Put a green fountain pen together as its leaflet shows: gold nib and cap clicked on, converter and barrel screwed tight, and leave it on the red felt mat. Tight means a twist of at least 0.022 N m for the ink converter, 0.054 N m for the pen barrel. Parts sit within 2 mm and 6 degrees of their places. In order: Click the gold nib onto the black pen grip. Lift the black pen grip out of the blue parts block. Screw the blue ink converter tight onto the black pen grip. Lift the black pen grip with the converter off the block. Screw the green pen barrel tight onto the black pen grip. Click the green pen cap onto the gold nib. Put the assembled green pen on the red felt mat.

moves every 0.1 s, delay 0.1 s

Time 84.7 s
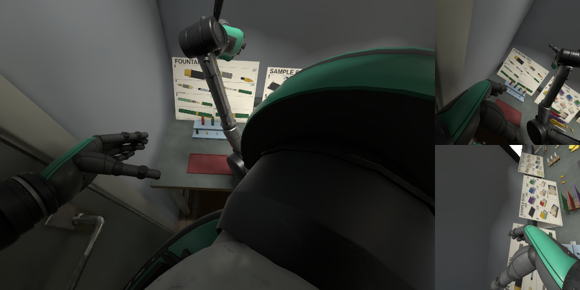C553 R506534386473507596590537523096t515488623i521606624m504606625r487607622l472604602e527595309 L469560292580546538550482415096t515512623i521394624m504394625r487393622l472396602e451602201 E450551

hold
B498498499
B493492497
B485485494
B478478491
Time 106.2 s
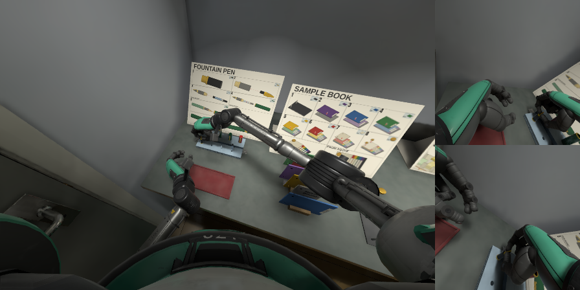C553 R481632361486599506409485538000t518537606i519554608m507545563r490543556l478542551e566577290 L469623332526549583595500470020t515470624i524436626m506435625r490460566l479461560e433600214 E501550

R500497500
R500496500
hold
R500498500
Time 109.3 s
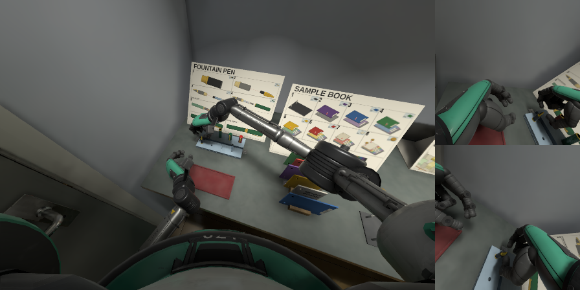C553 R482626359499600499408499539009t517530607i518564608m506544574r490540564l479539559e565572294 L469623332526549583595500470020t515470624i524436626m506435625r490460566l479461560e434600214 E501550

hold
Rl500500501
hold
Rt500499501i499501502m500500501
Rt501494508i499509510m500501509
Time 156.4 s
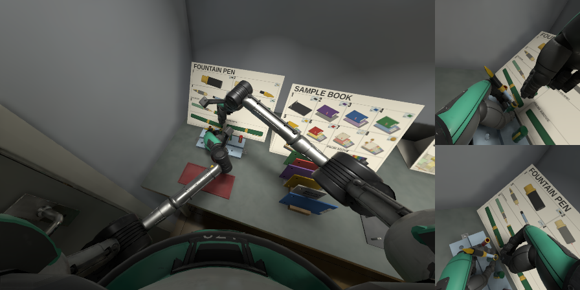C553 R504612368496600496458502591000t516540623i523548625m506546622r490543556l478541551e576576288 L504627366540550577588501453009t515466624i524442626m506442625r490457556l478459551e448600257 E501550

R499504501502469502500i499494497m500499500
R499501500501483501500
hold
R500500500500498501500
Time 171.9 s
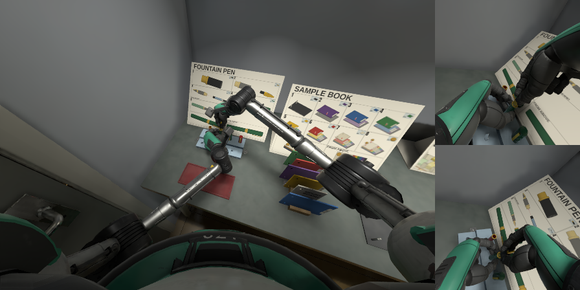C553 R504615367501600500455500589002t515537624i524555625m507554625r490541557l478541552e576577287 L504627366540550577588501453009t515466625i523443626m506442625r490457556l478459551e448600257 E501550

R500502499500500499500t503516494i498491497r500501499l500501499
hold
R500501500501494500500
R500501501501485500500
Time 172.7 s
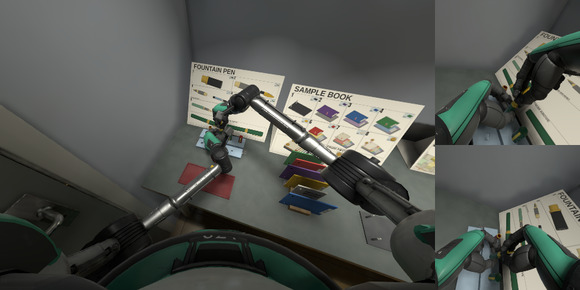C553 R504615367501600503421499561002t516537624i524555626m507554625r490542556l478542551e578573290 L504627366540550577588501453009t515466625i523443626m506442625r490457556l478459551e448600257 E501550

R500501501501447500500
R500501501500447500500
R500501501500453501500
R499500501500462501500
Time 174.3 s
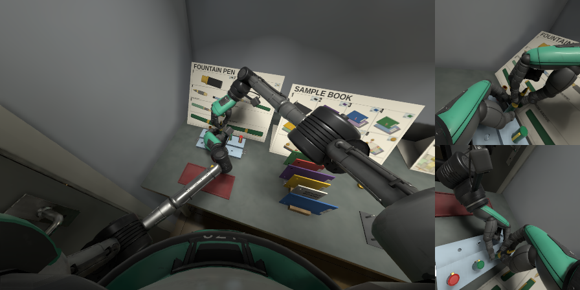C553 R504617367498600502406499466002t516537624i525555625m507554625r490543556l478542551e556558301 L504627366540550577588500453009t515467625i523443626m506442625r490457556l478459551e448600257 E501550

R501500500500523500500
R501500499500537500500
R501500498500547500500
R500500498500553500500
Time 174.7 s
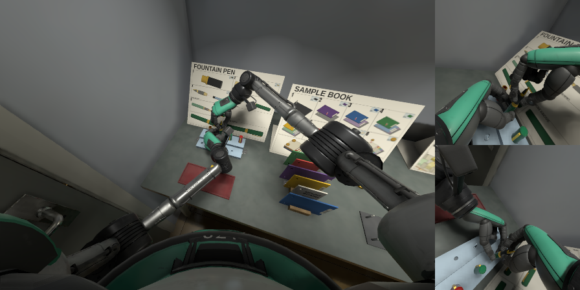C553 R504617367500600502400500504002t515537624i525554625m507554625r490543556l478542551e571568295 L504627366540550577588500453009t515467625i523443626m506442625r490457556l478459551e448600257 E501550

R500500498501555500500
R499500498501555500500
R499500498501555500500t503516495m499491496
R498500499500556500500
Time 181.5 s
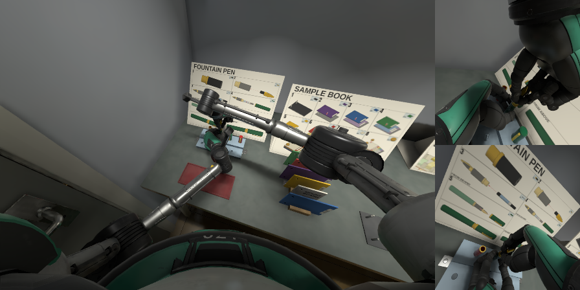C553 R503617367499600499558501581000t515539624i524556626m506550624r490543556l478542551e563565298 L504627367540550577588501453009t515466624i524442625m506442625r490458556l478458551e448600257 E501550

R499500498499544499500e450476507
R500499499499532499500e462476505
R500499499499517499500
hold
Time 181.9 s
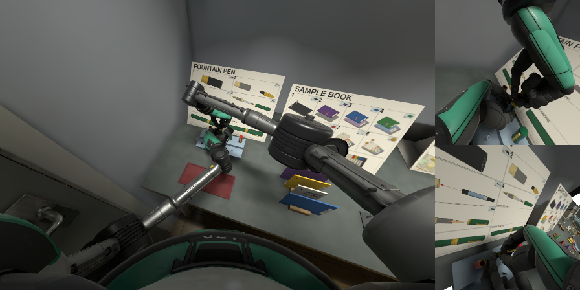C553 R503617366499600497592502538000t515539624i524556626m506551624r490543556l478542551e543558300 L504627366540550577588501453009t515466624i524442625m506442625r490458556l478458551e448600257 E501550

R500500499500501500500
hold
hold
Lt502488497r500499500
R500499500499498500500 Lt501494499i499503499m500503499
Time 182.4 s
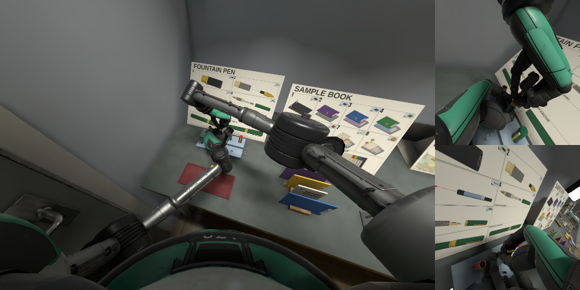C553 R503617366499600497593502536000t515539624i524556626m506551624r490543556l478542551e541557300 L504627366540550577588501453009t515466624i524442625m506442625r490458556l478458551e448600257 E501550

R501498500500496500500e507497503 Lt500500499i500499500m500499500r500501500
R501498500500487500500 Lt500501500r500501500
R501498499500477500500t504514495m500501501 Lt500501500i500498500m500498500
R501499499499462500500 Lt500502500i500498500m500498500
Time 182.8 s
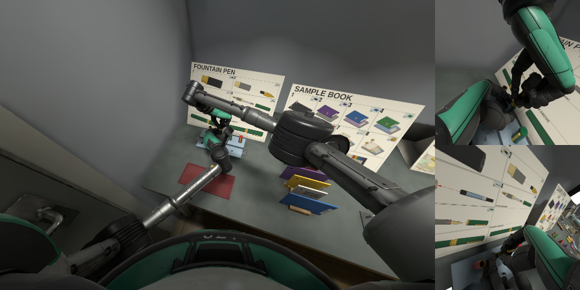C553 R503617366500600497588501547000t515539624i524556626m506551624r490543556l478542551e548557301 L504627366540550577588501453012t515468624i524441625m506441625r490458556l478458551e448600257 E501550

R501499499500451500500e556500502 Li500497500m500497500
R502500499500446500500
R501499499500445500500
R501499499499444500500e551492493 Li500498500m500498500r500502502l500501501
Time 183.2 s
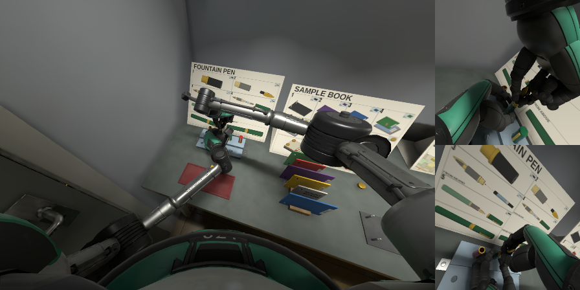C553 R503616366502600498548501588000t515539624i524556626m506551625r490543556l478542551e564558301 L504627367540550577588501453017t515470624i524438625m506439625r490458556l478458551e448600257 E501550

R501499500499444501500 Lr500501506l501503503
R501499501499444501500 Lr500501505l501502506
R501499501500445501500e528489493 Lr500500504l500501504
R501498501500449501500 Lr500500502l500500502
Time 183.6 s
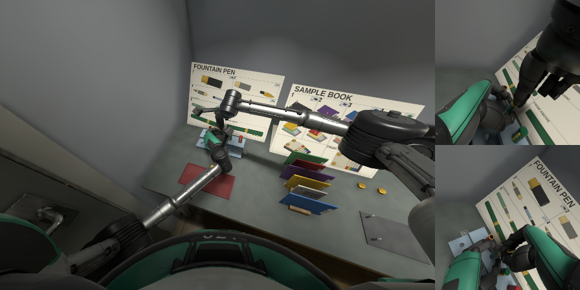C553 R503616366503600499473502596000t515539624i524556626m506551625r490543556l478542551e582554299 L504627366540550577588501453018t515470624i524436625m506437625r490460561l479460554e448600257 E501550

R502498502500455501500 Lr500500502l500500502
R501499502500458502500 Lr500500502
R500498503500459502500 Lr500500502
R500499503500459501500 Lr500500502l500500502
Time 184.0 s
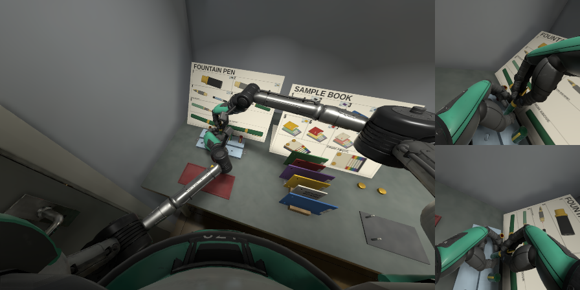C553 R504616366501600502416500554000t515539624i524556626m506551625r490543556l478542551e585552298 L504627367540550577588501453019t515470624i524436625m506437625r490460564l478460557e448600257 E501550

R500499502500456500500 Lr500500502
R500500502500451500500
R499499502500453500500 Ll501501501
R498500501500461500500
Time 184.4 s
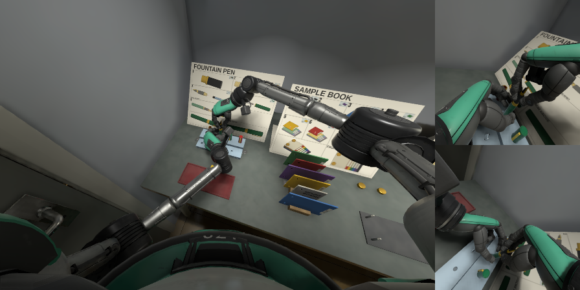C553 R504616367499600503400499494000t515539624i524556626m506551625r490543556l478542551e569554302 L504627367540550577588501453019t515470624i524436625m506437625r490460566l478460559e448600257 E501550

R499500500500475500500
R500499499500488500500
hold
hold
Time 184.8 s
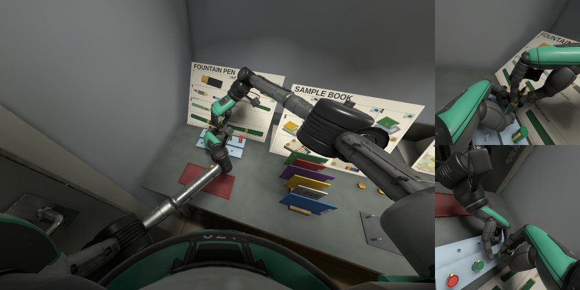C553 R504616367498600502407499464000t515539624i524556626m506551625r490543556l478542551e558552304 L504627367540550577588500453019t515470624i524436625m506437625r490460566l479461560e448600257 E501550

R500500500500500499500
hold
hold
R501500501500502500500 Lt500498500i500503500m500502500
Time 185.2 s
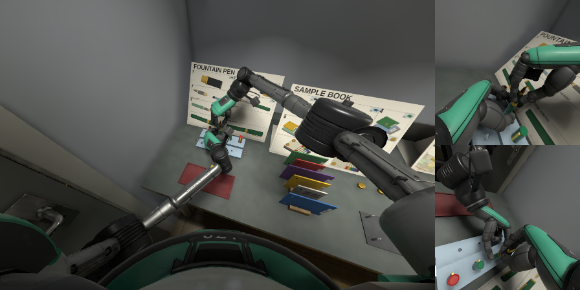C553 R503616367498600502407499464000t515539624i524556626m506551625r490543556l478542551e557552304 L504627366540550577588501453019t515470624i524436625m506437625r490460566l479461560e448600257 E501550

R501501500500503500500 Lt500496500i500505500m500504500
R501501500500504500500
R500501500500504500500 Lt500497500i500505500m500504500
R500500500500504500500 Lt501502500i500505500m500504500
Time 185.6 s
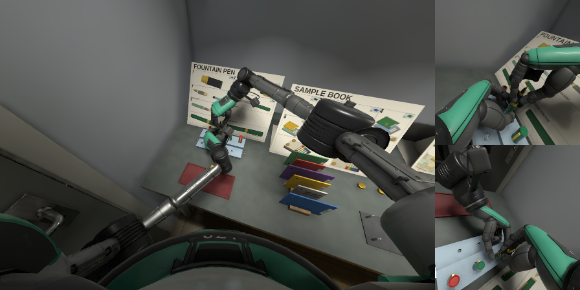C553 R503617367498600502405499468000t515539624i524556626m506551625r490543556l478542551e559553303 L504627366540550577588501453013t514467624i524440625m506440625r490460566l479461560e448600257 E501550

R500500500500505500500 Lt501500500i500501500m500499500
R500500500501513500500e525502498 Lt501494498i499502499m500501499r500500499l500500499
R501500500501523500500 Lt501487497i499504498m499503498r500500497l500500497
R502500499500535500500 Lt501486496i498507497m499506498l501500497
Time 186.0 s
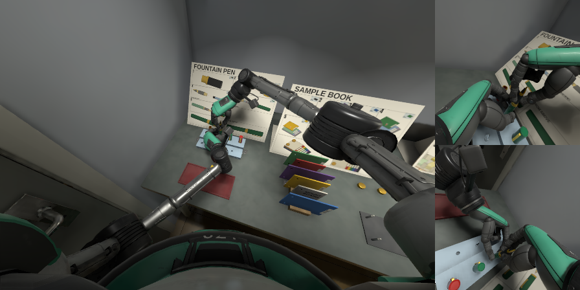C553 R504617367499600503402500481000t515539624i524556626m506551625r490543556l478542551e569554302 L504627366540550577588500453012t515467624i524441626m507440625r490460565l479461559e448600257 E501550

R501500498500544500500 Li498508497m499506497r500500497
R500499498500546500500t503513496 Li498509497m500507497r500500497l501499497
R499499498501543501500
R499499499501541501500 Lt502488496i499508497m500506498r500500497
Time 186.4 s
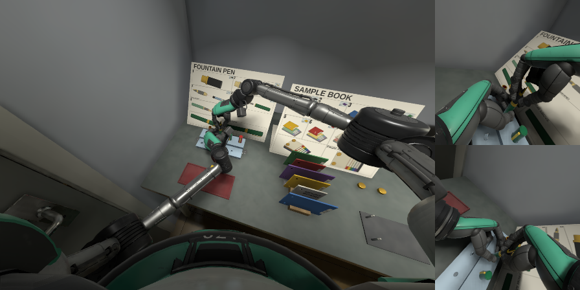C553 R504616367501600502407500538000t515539624i524556626m506551625r490543556l478542551e584553299 L504627367540550577588501453009t514466624i523442625m506442624r490460562l479461556e448600257 E501550

R500500499500541500500 Lr500500497l500500498
R500500499500541500500
R499500500500544500500 Lr500499497l500500498
R499500500500549500500
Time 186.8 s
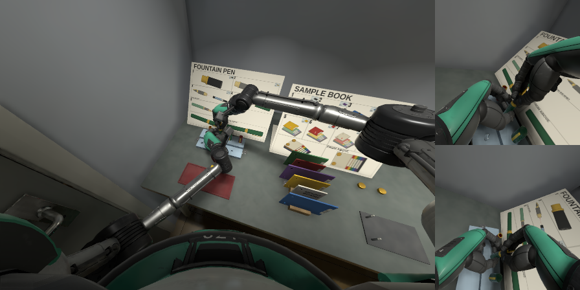C553 R504616366501600501442500581000t515539624i524556626m506551625r490543556l478542551e585552298 L504627367540550577588501453009t514466624i524442625m506442625r491460559l479460553e448600257 E501550

R499500500501553500500
R499500500501555499500 Lt503487496r499499499l500499499
R499500500500555499500e455508510
R499500500500556499500
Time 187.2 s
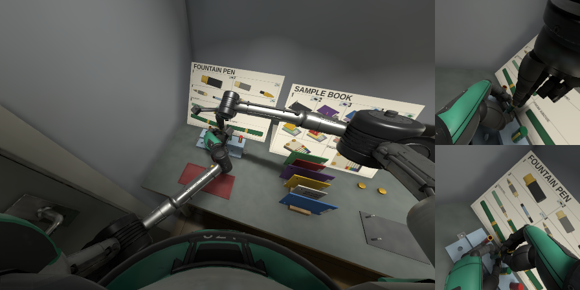C553 R503617366501600499501501600000t515539624i524556626m506551625r490543556l478542551e577556300 L504627367540550577588501453009t514466624i524442625m506442625r490459557l479460552e448600257 E501550

R499499501500556499500 Lr500498499l500499499
R499500500499555499500e438502502
R499500499499550499500e441492501
R499500499499541499500e450484500
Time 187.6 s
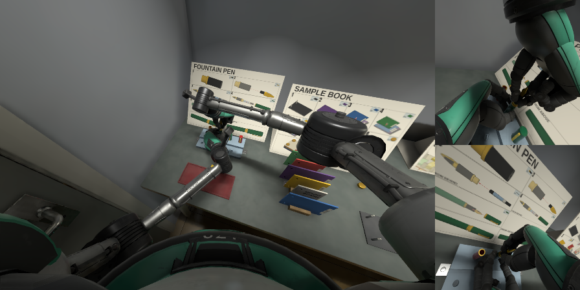C553 R503617366499600497576502564000t515539624i524556626m506551625r490543556l478542551e551557301 L504627367540550577588501453009t515466624i524442625m506442624r490457556l478458551e448600257 E501550

R500500499500527499500
R500499500500513499500
hold
hold
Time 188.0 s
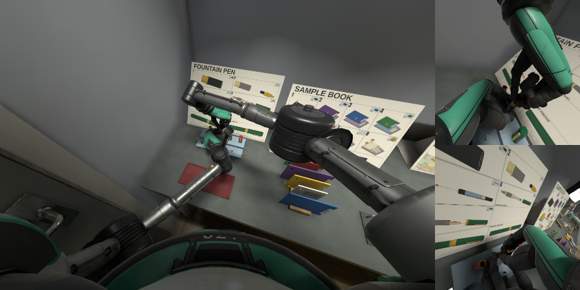C553 R503617366500600497593501537000t515539624i524556626m506551625r490543556l478542551e542554301 L504627366540550577588501453009t514466624i524442625m506442625r490457556l478458551e448600257 E501550

hold
R500499499500498500500 Lt501493498i499504499m500503499
R500499499500496500500 Lt500499500i500501500m500501500
R501498500500487500500e519498504 Lt500501500i500499500m500499500
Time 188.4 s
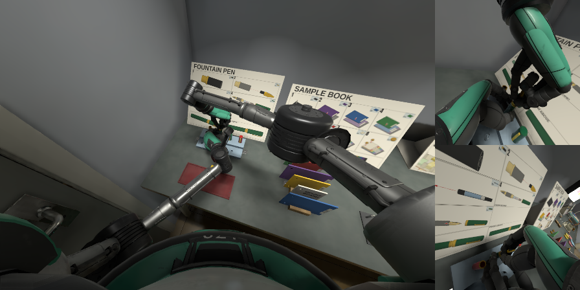C553 R503617366500600497593501537000t515539624i524556626m506551625r490543556l478542551e541554301 L504627366540550577588501453009t515466624i524442625m506442625r490457556l478458551e448600257 E501550

R501498500499476500500t504513495m500499499 Lt500501500i500498500m500498500
R501498500499462500500 Lt500502500i500497500m500497500
R501499499500452501500e555495504
R502499499500446501500 Lm500498500
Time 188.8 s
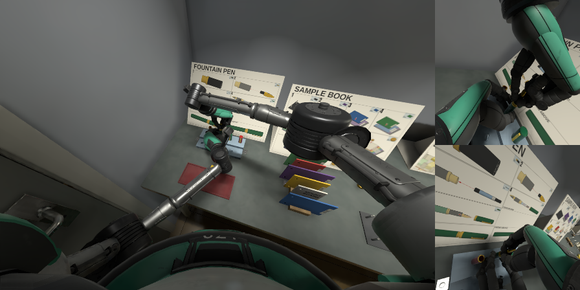C553 R503616366501600497571501571000t515539624i524556626m506551625r490543556l478542551e558553303 L504627366540550577588501453015t515469624i524440625m506439625r490457556l478458551e448600257 E501550

R502499499499444500500 Li500498500m500498500r500501502l500501501
R501499499499444500500e550491493
R500499500500444501500 Li500498500
R501500500500444501500e537489491 Lm500499500r500503504l501501505
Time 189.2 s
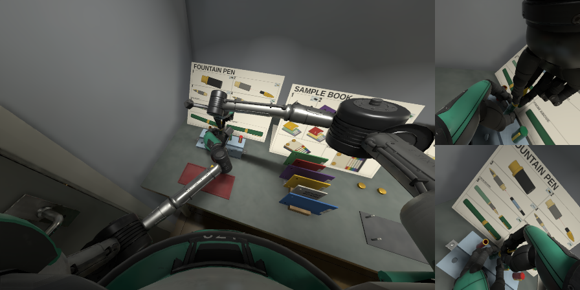C553 R503616366503600498511501599000t515539624i524556626m506551624r490543556l478542551e574550302 L504627366540550577588501453017t514470624i524438625m506437625r490458557l478459551e448600257 E501550

R501499500500445501500e527484494 Lr500502506l501501504
R501498501500451501500 Lt501500500
R501498502500457501500 Lr500500504l500500502
R501498502500461501500
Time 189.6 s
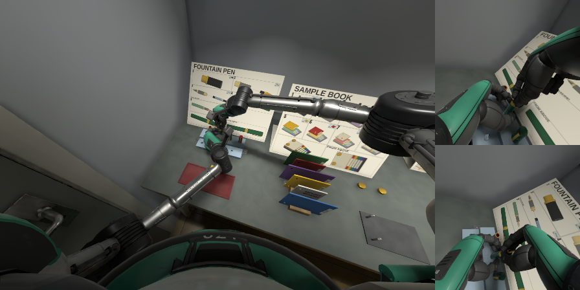C553 R503616366502600501435501576000t515539624i524556626m506551624r490543556l478542551e586545300 L504627366540550577588501453018t515470624i524436625m506437625r490460563l479460556e448600257 E501550

R501498503500462501500 Lr500500502l500500502
R500499503499462501500 Lr500500502l500500502
R499500502499460501500
R499500501500454500500 Ll500500502
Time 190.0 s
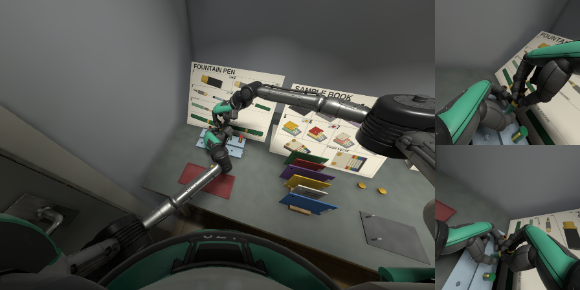C553 R504616367501600502406500533000t515539624i524556626m506551624r490543556l478542551e581550300 L504627366540550577588501453018t515470624i524436625m506436625r490460566l478460558e448600257 E501550

R500500501500451500500
R499499501500458501500
R499500500500469501500
R499500500500483500500
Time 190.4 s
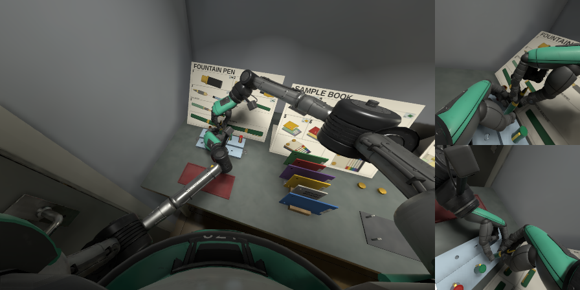C553 R504616367498600502404499474000t515539624i524556626m506551624r490543556l478542551e562551304 L504627366540550577588501453018t515470624i524436625m506436625r490460566l478460560e448600257 E501550

hold
hold
hold
hold
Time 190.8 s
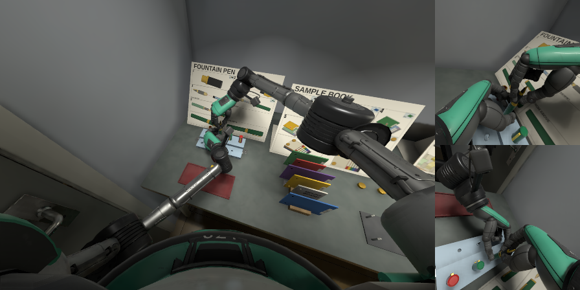C553 R503616367498600502407499464000t515539624i524556626m506551624r490543556l478542551e557551304 L504627366540550577588501453018t515470624i524436625m506436625r490460566l478460560e448600257 E501550

hold
R500500500500501500500 Lt500497500i500504500m500502501
R500501500500503500500 Lt500495500i500506500m500504501
R501501500500504500500 Lm500504500
R501500499500504500500 Lt500496500i499506500m500506500
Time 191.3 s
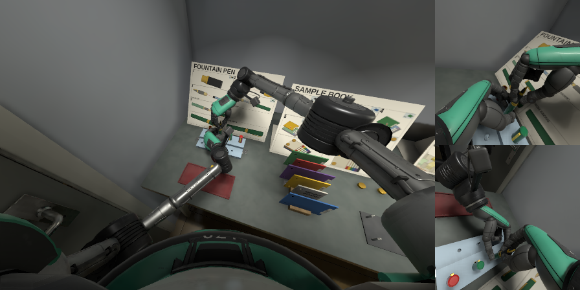C553 R503617367498600502406499466000t515539624i524556626m506551624r490543556l478542551e558551304 L504627366540550577588501453014t515468624i524439626m506438626r490460566l478460560e448600257 E501550

R501500500501504500500 Lt500499500i499502500m500501500
R500500500501505500500 Lt500494498i499504498m500503498r500500499l501500499
R500500500500512500500e521498498 Lt501488496i499506497m500504497r500500497l501500498
R500500500500523499500 Lt502484495i499508497m500506497l501500497
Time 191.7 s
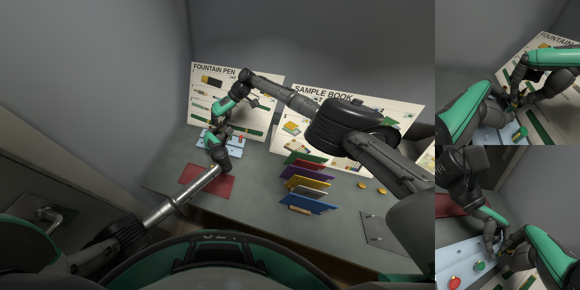C553 R503617367498600503404499473000t515539624i524556626m506551624r490543556l478542551e565552303 L504627366540550577588501453011t515467625i524441626m506441625r490460566l479460559e448600257 E501550

R501500499500535500500 Lt502486495r500500497
R501500498500544500500 Lr500500497l500500498
R501500498500545501500 Li498509497m499506498r500500497l500500498
R500499499501542501500e526479496 Lt502487496r500500497l500500498
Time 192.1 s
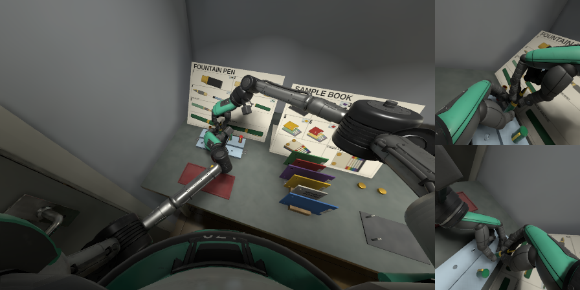C553 R504617367501600502403500523000t515539624i524556626m506551624r490543556l478542551e581549300 L504627366540550577588501453009t515465624i525441626m507441625r490460562l479460556e448600257 E501550

R499500499501539501500e515481499
R499500499500537500500 Lr500500497l501499498
R499500499500537500500
R500500500500538500500 Li498508497r500499498l500499498
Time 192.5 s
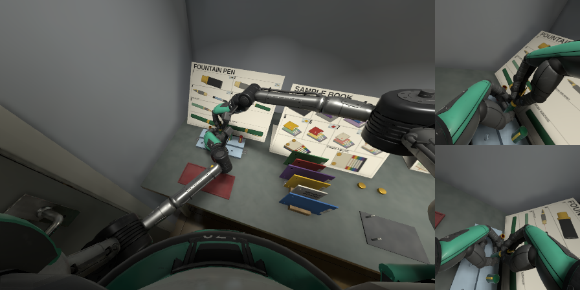C553 R503617366501600502424500564000t515539624i524556626m506551624r490543556l478542551e585544300 L504627367540550577588501453009t515466624i524442626m506441625r491460560l479460554e448600257 E501550

R500500500500543500500
R499500500500550500500
R499500500501555499500 Lt503486495r499499499l500499498
R499499500501556499500e460510509
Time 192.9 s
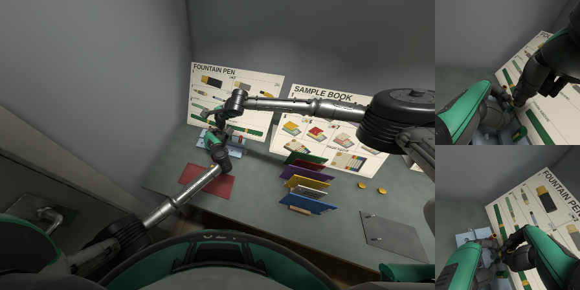C553 R503617366501600499472501596000t515539624i524556626m506551624r490543556l478542551e582546301 L504627367540550577588501453009t514466624i524442626m506442625r491460558l479459552e448600257 E501550

R499499500500555499500
R499500500500555499500 Lr500499499
R499501500499556499500e442509503
R499500500499555499500
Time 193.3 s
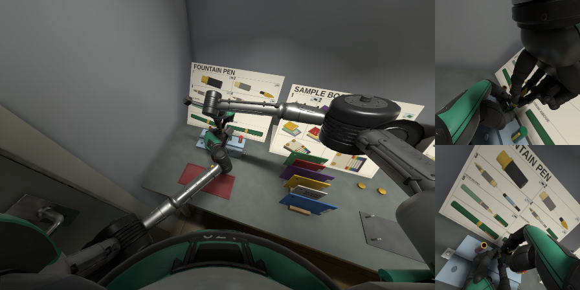C553 R503617366500600498555501583000t515539624i524556626m506551624r490543556l478542551e559551304 L504627367540550577588501453009t515466624i524442626m506442625r490459556l478458551e448600257 E501550

R499499499499546499500 Lm500505498r500498499
R499499499500534499500
R500500499500519499500
hold
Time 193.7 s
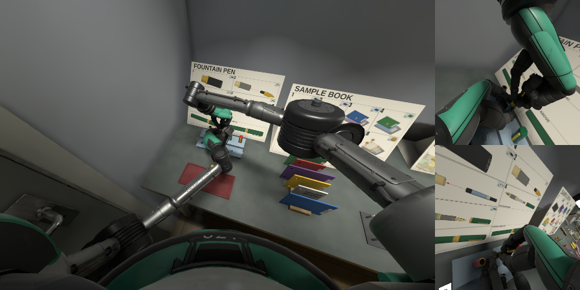C553 R503617366500600497592502539000t515539624i524556626m506551624r490543556l478542551e542552302 L504627366540550577588501453009t515466624i524442625m506442625r490457555l478458550e448600257 E501550

R500500499500501500500
hold
hold
R500499500500498500500 Lt501492498i499504499m500503499
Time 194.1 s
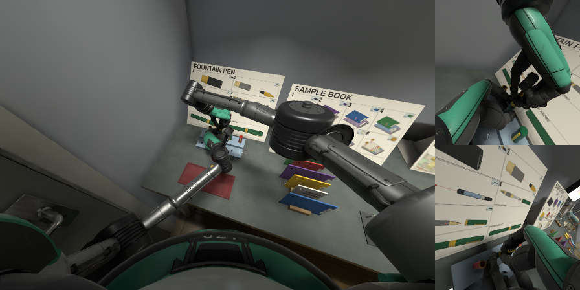C553 R502617366500600497593501536000t515539624i524556626m506551624r490543556l478542551e541552302 L504627366540550577588501453009t515466624i524442625m506442625r490457555l478458550e448600257 E501550

R501498500500495500500 Lt500499500i500501500m500501500
R501498500500487500500 Lt500501500i500499500m500499500
R501498500499477500500e530496505 Lt500501500i500498500m500498500
R501498500499463500500 Lt500501500i500497500m500497500
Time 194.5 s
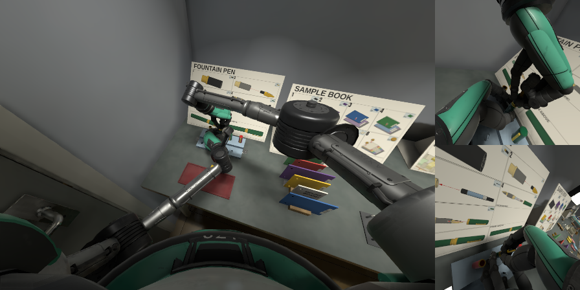C553 R503617366500600497588501548000t515539624i524556626m506551624r490543556l478542551e548552303 L504627366540550577588501453012t515468624i524441626m506441625r490457555l478458550e448600257 E501550

R501498499500452500500 Lt500502500i500497500m500497500
R501499499500446500500e558491500 Lm500497500
R501500499500444501500 Lt500502499
R501500499499444501500 Lt500500499i500498500r500502502l500501502
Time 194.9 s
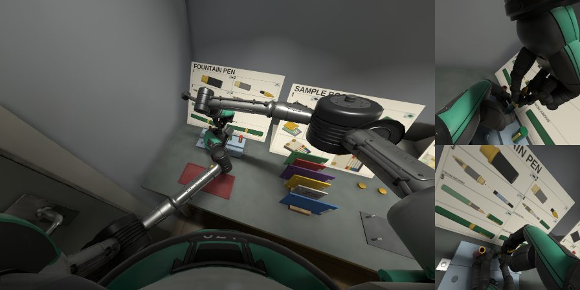C553 R503616366502600498540501592000t515539624i524556626m506551624r490543556l478542551e569548304 L504627366540550577588501453017t515470624i524438626m506437625r490457555l478458550e448600257 E501550

R501499499499444501500e544489491 Lt500499500m500499500r500501504l500501503
R501499500500444500500 Lt500500501r500502507l501502506
R501499501500445501500e526484494 Ll500501504
R501500501500451501500 Lr500501503
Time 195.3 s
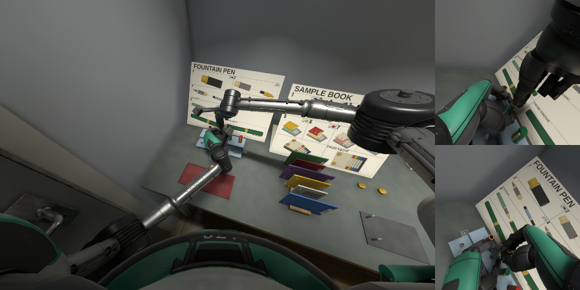C553 R503616366503600500473501596000t515539624i524556626m506551624r490543556l478542551e581545301 L504627367540550577588501453019t515470624i524436626m506436625r490458559l478460554e448600257 E501550

R501498503500459501500 Lr500500502l500500502
R501498502500463501500 Lr500500502
R500498502500464501500
R500499502500463501500 Lr500500502l500500502
